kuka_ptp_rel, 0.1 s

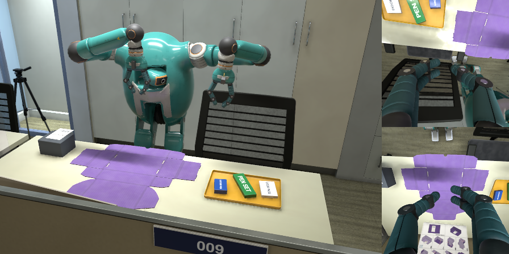R joints 109 31 -55 89 96 -109 -7, 438 26 325, 0 0 -100, 0 100 0, 20, tips 0 -19 146, 12 18 147, -12 18 147. L joints 67 90 -30 106 -76 102 -54, 425 374 289, 0 -8 -100, -2 -100 8, 20, tips 0 19 146, 12 -18 147, -12 -18 147. Torso joints 451. Base. Camera 1747 441 762, -90 -13 -41, -15 99 2

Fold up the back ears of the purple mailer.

R: GRIP(20.4)
L: PTP_REL {A1 0.67, A2 -3.63, A3 -1.18, A4 -1.94, A5 -2.25, A6 -0.40, A7 0.40}
L: GRIP(20.2)
